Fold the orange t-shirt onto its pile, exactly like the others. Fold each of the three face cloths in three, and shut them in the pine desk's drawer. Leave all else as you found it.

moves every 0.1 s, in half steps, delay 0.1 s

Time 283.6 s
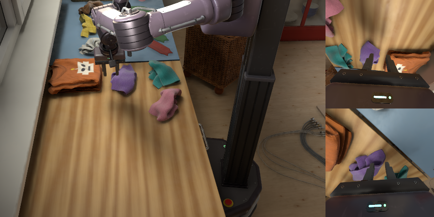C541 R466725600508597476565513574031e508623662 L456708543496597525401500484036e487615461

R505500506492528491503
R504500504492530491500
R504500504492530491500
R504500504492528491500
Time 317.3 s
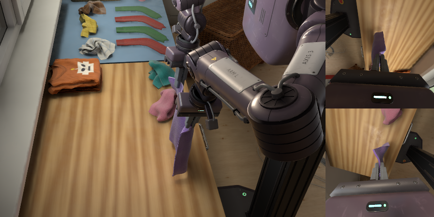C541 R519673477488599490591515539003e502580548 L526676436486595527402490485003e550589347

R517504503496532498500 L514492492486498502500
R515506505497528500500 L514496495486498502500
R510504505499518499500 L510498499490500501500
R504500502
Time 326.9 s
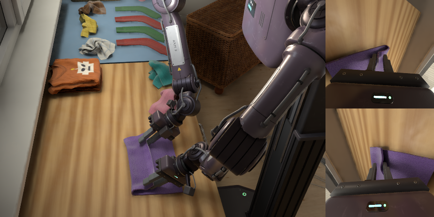C541 R490734474428568484568573510018e511624532 L496734429426567503433427490019e544629373

R527496505e510512510 L525498504e523514492
R532498505e511514509 L532496505e526516492
R534498507500500497506e512512513 L535496505500500500505e527514491
R531496507502500490500e514508539 L532496505500500489500e529504478
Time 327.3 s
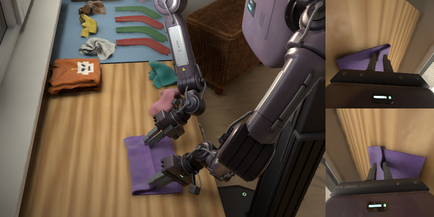C541 R495733475428568484567573509018e513626534 L501734429426568503433427490019e549632371

R528492507503500480510e521504563 L530492505499498479509e531494466
R527488511504500475500 L527486505498496474500
R527486511502500473510 L528486504499496473513
R524484511504500475500 L525484504499496473500
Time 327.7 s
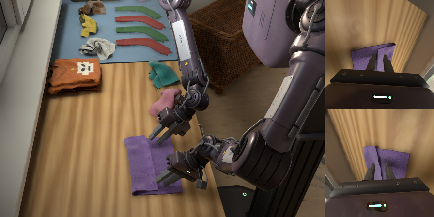C541 R502732477440579486578561511032e518626549 L508732430438578501422438489032e556630363

R524484511504500475504 L525486504499498473504
R518488510504500475500 L520488503499498473500
R515492510504500475503 L516492502499496473503
R511496509504500475500 L511496500499498476500
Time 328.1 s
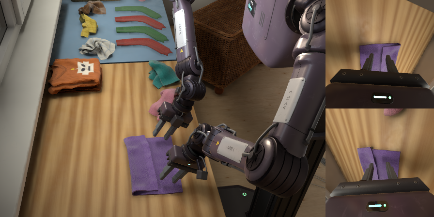C541 R505729479454588488587547512036e523627557 L512729431453588500413453488036e560630360

R507500507506500478503 L510500499499500476503
R505504509508500479500 L508502500501500477500
R507504507505500479503 L508504500501500477503
R505506506505500479500 L508506500501500477500
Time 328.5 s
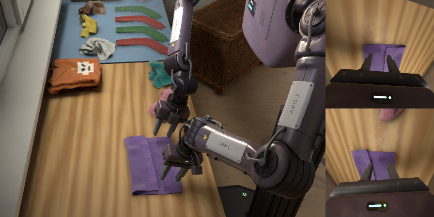C541 R507729480470595492594531514042e527629559 L514729431469595499406469487042e564633362

R505508506506500478500 L507508502501498477500
R504510504506502478500 L507510502499500476500
R503512506508502479505 L504512502501500477505
R503514506506500480500 L503514500499500479500
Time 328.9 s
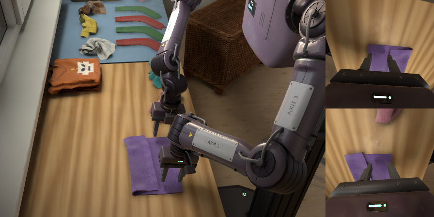C541 R508731482487599496598514514045e527632555 L515731431486599500402486486045e562637367

R503514503505500482500e484502468 L503514500499500479500
R503508503505500487500 L503508500
hold
hold
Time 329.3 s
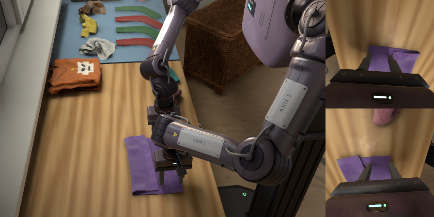C541 R508734482500600500599500514050e524633550 L515734431499600500401499486050e558640373

L503498500500500500500
hold
R501500501500500500497 L500500500500500500497
R503504500500500500497 L501504501500500500497
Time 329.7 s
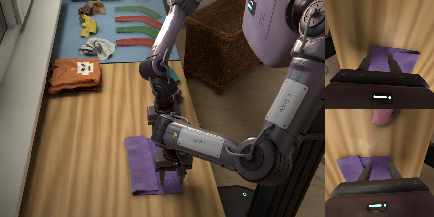C541 R508734482500600500599500514050e524633549 L515734431500600500401500486050e558640373

R506510500 L504508502
R507512502 L506512500
R506510500499500501497 L507512499500500500497
R504510502 L506510500
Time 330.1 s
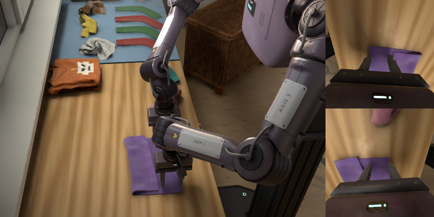C541 R509736483500600500599500514044e525634549 L516736431500600500401500486044e559640374

R504510502 L504510502
hold
R503500500
hold
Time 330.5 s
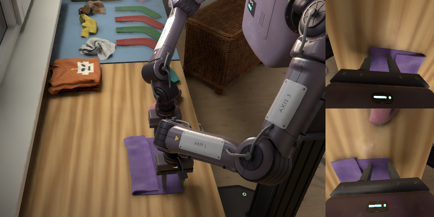C541 R509738483500600500599500514044e525634549 L516738431500600500401500486044e559640374

hold
R501500501
R501502501 L503502500
R501504501 L503502500499500499500
R503504500
L500500500
